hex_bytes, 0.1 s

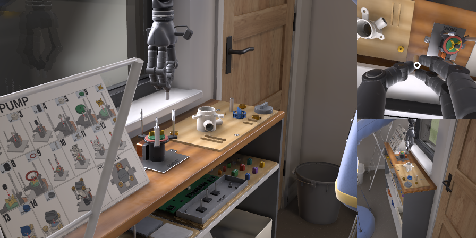R -39 379 1464, 2 100 -2, -42 -1 -91, 2, tips 0 -14 176, 15 13 178, -15 8 177. Camera 1427, 0 32 95, 100 0 0

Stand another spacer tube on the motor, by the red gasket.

7E19067BE7FC7FD866FFF800800800800800800800800800
